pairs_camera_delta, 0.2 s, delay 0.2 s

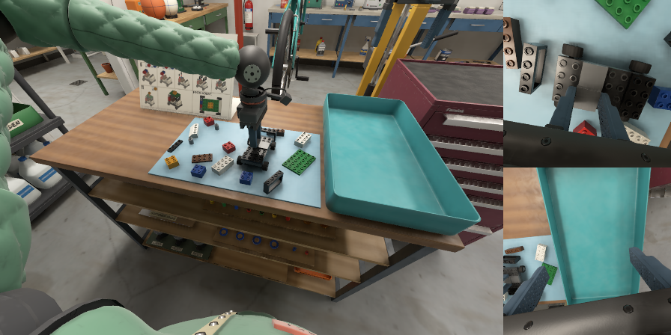R 377 -318 471, 0 69 72, 99 8 -8, 110. L 13 -86 582, 6 70 71, -31 69 -66, 31. Camera 417, 0 -69 -72

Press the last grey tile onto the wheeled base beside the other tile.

R: position x=+0 y=+0 z=+0 rotation rx=+0.0 ry=+0.0 rz=+0.0 | L: position x=+1 y=-2 z=-3 rotation rx=-0.2 ry=-1.3 rz=+0.3 grip=-31
